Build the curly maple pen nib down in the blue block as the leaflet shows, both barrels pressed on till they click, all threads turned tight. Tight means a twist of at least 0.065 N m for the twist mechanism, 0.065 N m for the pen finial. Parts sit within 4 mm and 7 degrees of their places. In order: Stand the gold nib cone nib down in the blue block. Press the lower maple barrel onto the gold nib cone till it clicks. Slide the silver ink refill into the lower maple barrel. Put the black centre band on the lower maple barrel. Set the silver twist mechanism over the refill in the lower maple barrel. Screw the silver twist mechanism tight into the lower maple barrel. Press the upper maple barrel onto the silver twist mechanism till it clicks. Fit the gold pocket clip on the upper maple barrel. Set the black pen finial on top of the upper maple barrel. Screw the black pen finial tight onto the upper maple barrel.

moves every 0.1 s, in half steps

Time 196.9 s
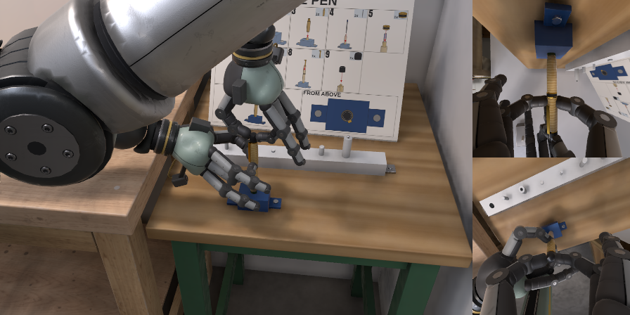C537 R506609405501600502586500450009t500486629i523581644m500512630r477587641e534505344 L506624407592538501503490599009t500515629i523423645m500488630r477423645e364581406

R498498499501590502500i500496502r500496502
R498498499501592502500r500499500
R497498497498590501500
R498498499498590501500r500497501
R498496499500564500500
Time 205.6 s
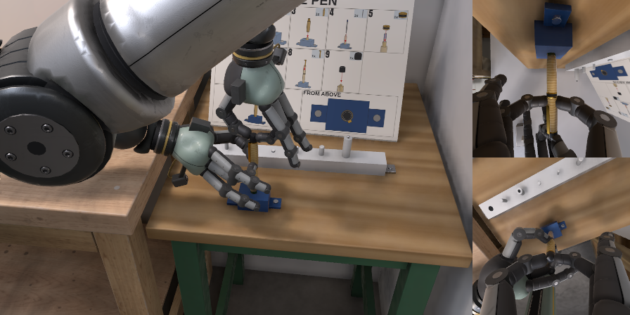C537 R506609405500600502584501445009t500485629i523584643m500511630r477581644e534505344 L506624407592538501503490600009t500515629i523423645m500488630r477423645e364581406

R497498497501592502500
R498498499500590500500
R498498499498588501500
R498498499501584502500
R498498499500554500500
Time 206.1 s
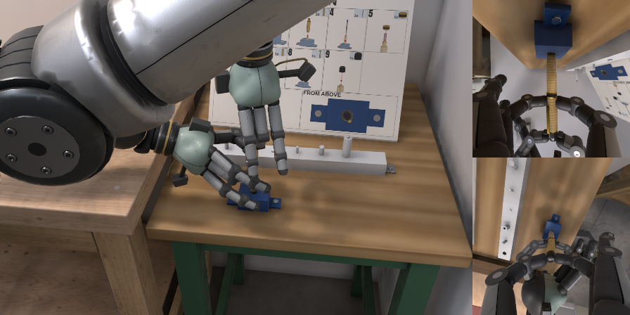C537 R506609405500600502518502402009t500485629i523584643m500511630r477579645e536509343 L506624407592538501503490600009t500515629i523423645m500488630r477423645e364581406

R497498497500520500500
hold
hold
R499498498500498500500t500504498i500504498m500493496r500499500
Rt500501499i500501499m500497499r500499500
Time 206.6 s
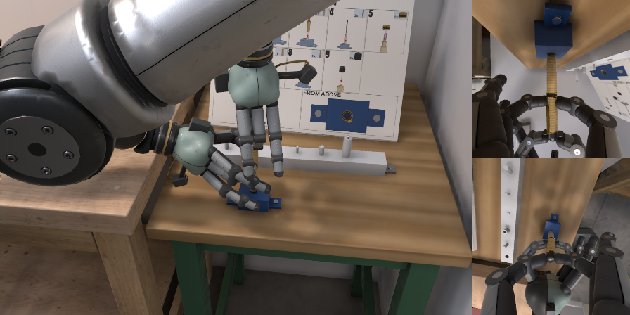C537 R506609405500600501515501401009t500485629i523585642m500511630r477578645e537509343 L506624407592538501503490599009t500515629i523423645m500488630r477423645e364581406

R498498499500496500500t500499500i500499500m500501500r500501500
R498498499500486500500r500501500
R499498498501450498500t500499500i500497502m500501500
R499498498501412498500t500499500i500499501m500501500
R499498498499396498500t500497500i500501500m500503500r500504498e489482505
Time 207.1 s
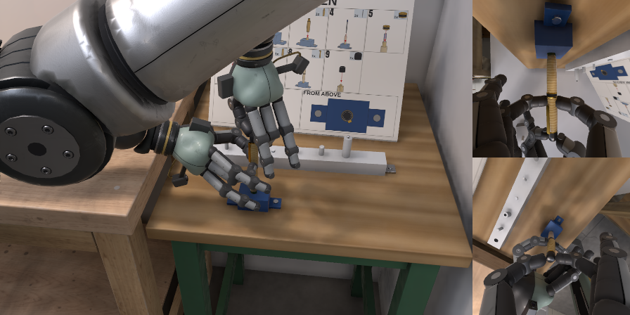C537 R506609405501600502559501419013t500483629i523583644m500514631r477579645e536508343 L506624407592538501503490599009t500515629i523423645m500488630r477423645e364581406

R499498498499394498500i500504498m500504500
R498498499500392500500i500504497m500502500
R498498499500394500500t500499500i500508495r500511493
R499498498501394498500t500501500i500509494r500515490
R498498499501394498500t500501500i500515489r500515490
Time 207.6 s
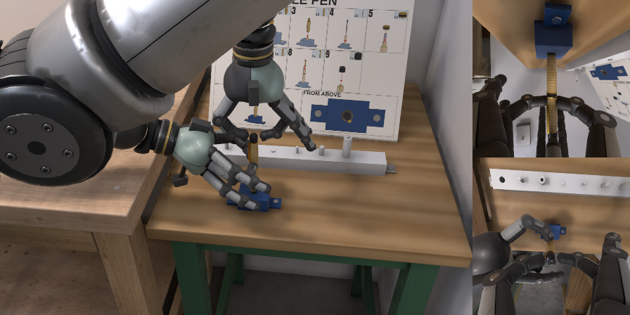C537 R506609406501600502600499508017t500482629i523591639m500516631r477594636e533503344 L506624407592538501503490600009t500515629i523423645m500488630r477423645e364581406

R498498499500392500500i500511492r500510492
R498498499500402500500i500507494r500506495
R498498501502440499500i500505496
R499498498502480499500r500502498
R499498498500496500500r500501499
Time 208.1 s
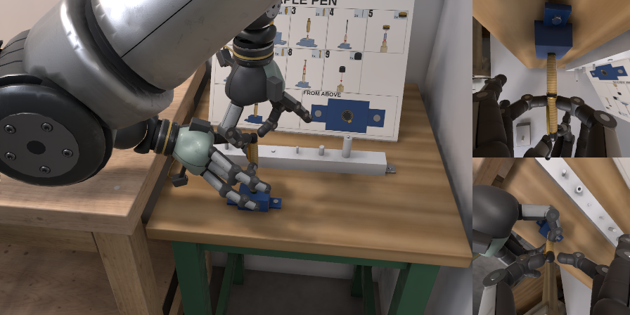C537 R506609406500600502579499561017t500482629i523602630m500516631r477602630e532501344 L506624407592538501503490600009t500515629i523423645m500488630r477423645e364581406

Ri500501499
hold
Rt500501501m500498500
Rt500505501m500495500
Rt500505500m500495500
Rt500500499m500495500
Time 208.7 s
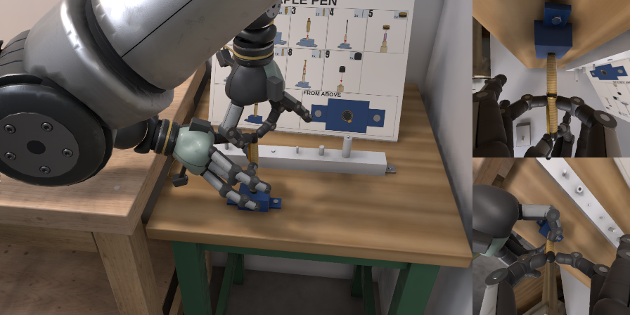C537 R506609406500600501579499561011t500485630i523602629m500513631r477602629e532501344 L506624407592538501503490599009t500515629i523423645m500488630r477423645e364581406

Rt500500499m500498499
Rt500503498i500497502m500494496r500497502
Rt500506496i500494505m500491494r500494505
Rt500507496i500494505r500494505
R497496497500506500500t500507497i500494505m500491495r500494505
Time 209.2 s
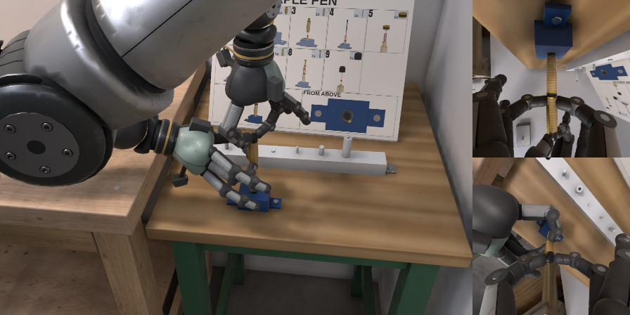C537 R506610406500600501579499561009t500485628i523597633m500511630r477597633e532501344 L506624407592538501503490600009t500515629i523423645m500488630r477423645e364581406

R497496497500538500500i500494505r500494505
R499498498500574500500i500493505r500493505
R499498498500590500500i500493504r500493504e505508503
R499498496500590500500i500495503r500493504
R497498497500590500500i500494504r500493504
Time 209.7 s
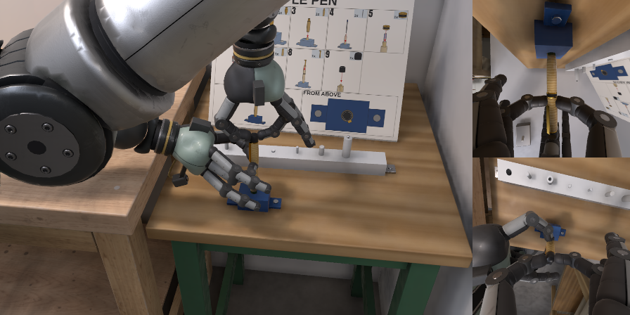C537 R506610406500600501600499502009t500485629i523588640m500511630r477587640e533503344 L506624407592538501503490599009t500515629i523423645m500488630r477423645e364581406

R497498497501590502500i500493504r500493504
R497498497501592502500i500495502r500494503
R499498496500590500500
R497496497500590500500i500498501r500497501
R497496497501592502500i500496502r500497501
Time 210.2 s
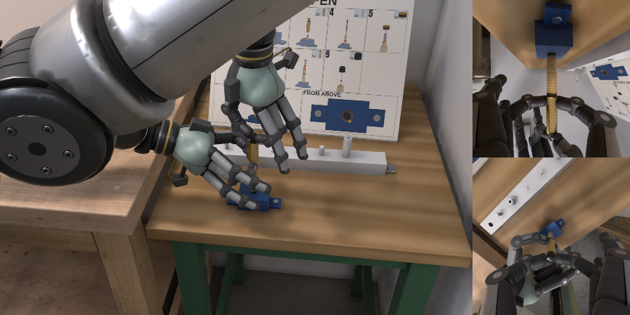C537 R506609405501600502567501426009t500485629i523581643m500511630r477579644e535507343 L506624407592538501503490599009t500515629i523423645m500488630r477423645e364581406

R497498497501592502500
R497498497498584501500
R498498499498552501500
R498498499
hold
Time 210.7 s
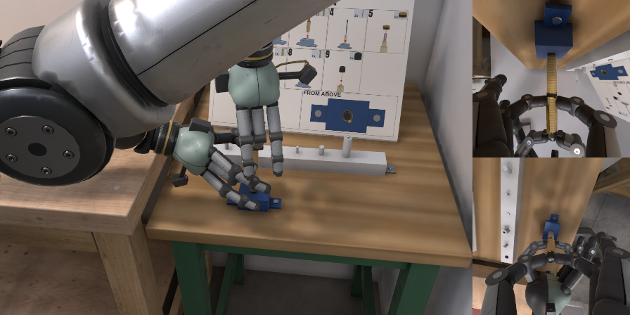C537 R506610405500600501515501401009t500485629i523578645m500511630r477577645e537509343 L506624407592538501503490599009t500515629i523423645m500488630r477423645e364581406

hold
Rt500503499m500495498
R499498498502498499500t500499500m500499500
R499498498502494499500m500501500
R498498499500486500500
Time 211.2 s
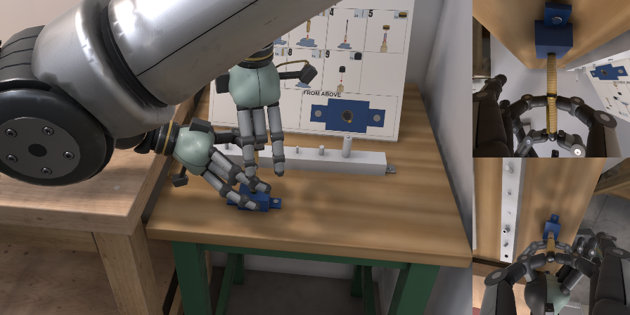C537 R506609405500600502519502402011t500484629i523578645m500513631r477577645e537509343 L506624407592538501503490599009t500515629i523423645m500488630r477423645e364581406

R498498499500452500500t500499499m500501499
R499498498499418498500m500501500e491484505
R499498498499402498500t500497500m500503500
R498498499501398498500t500497500
R498498499502398499500
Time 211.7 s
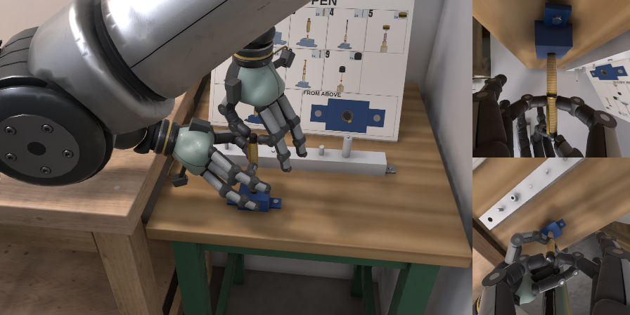C537 R506610405501600502584500446017t500481629i523578645m500516631r477577645e535506344 L506624407592538501503490599009t500515629i523423645m500488630r477423645e364581406

R498498499500398500500t500500501i500511494r500511494
R498498499499398498500t500501500i500516491r500517491
R498498499501398498500t500501500i500519488
R498498499502398499500i500513491r500512492
R498496499500404500500i500509493r500509493
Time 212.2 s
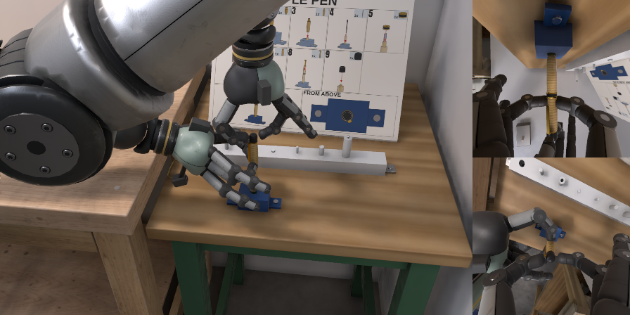C537 R506609405500600502592499538017t500482629i523598633m500516631r477596635e533502344 L506624407592538501503490599009t500515629i523423645m500488630r477423645e364581406

R498498499499440498500r500507494
Ri500503497r500505496
R499498498i500502498
hold
Rt500502500m500498500
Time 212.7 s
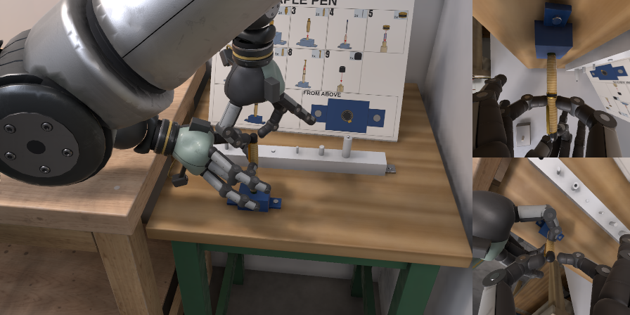C537 R506609405501600501584499554017t500482629i523602629m500516631r477603629e532501344 L506624407592538501503490599009t500515629i523423645m500488630r477423645e364581406

Rt500505500m500495500
Rm500495500
Rt500501500m500495500
Rm500498499
Rt500502498i500497502m500494496r500498501
R498498499t500505496i500494505m500491494r500495504
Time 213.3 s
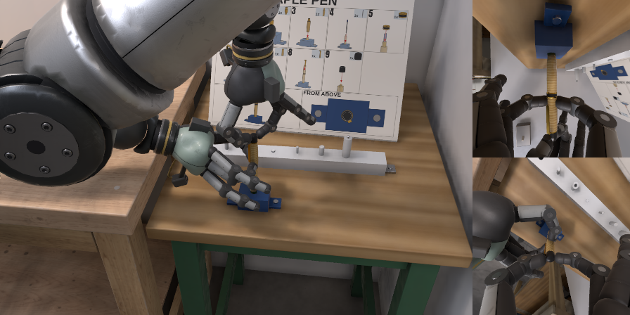C537 R506609405501600501584499554010t500484629i523601630m500512631r477602630e532501344 L506624407592538501503490599009t500515629i523423645m500488630r477423645e364581406

Rt500506496i500494505r500494505
R498498499500506500500t500506497i500494505m500491495r500494505
R498498499501544502500i500494505r500494505
R497496497501584502500i500493504r500493505e506508498
R499498496500600500500i500493504r500493504
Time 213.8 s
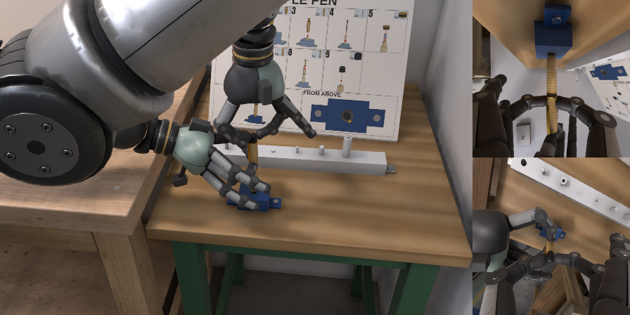C537 R506609405500600502597500523009t500485628i523592638m500511630r477593637e533502344 L506624407592538501503490600009t500515629i523423645m500488630r477423645e364581406

R499498496500602500500i500493504r500494504
R497498497501604502500t500506497i500493504m500490495r500493504
R498498499501604502500i500493504r500493504
R498498499498606501500i500493503r500495502
R498498499498606501500i500495503r500496502
